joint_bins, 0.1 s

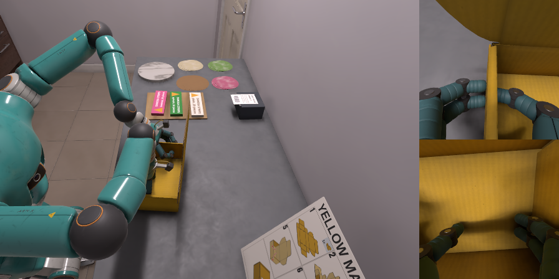R joints 131 55 -89 108 -78 80 6, 477 -69 819, 1 -1 -100, -28 -96 1, 75, tips 0 -47 145, 12 46 147, -12 46 146. L joints 145 59 -116 122 -128 51 7, 576 61 834, 63 -20 -75, -28 -96 2, 5, tips 0 12 129, 12 -10 129, -12 -10 130. Torso joints 316. Base. Camera 495 -587 1537, 23 68 -69, 97 -25 8

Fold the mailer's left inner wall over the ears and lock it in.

128 128 128 128 128 128 128 147 128 128 128 128 128 128 128 128 128 123 127 130 131 114 136 137 0 128 128 128 128 128 128 128 128 128 129 128 128 128
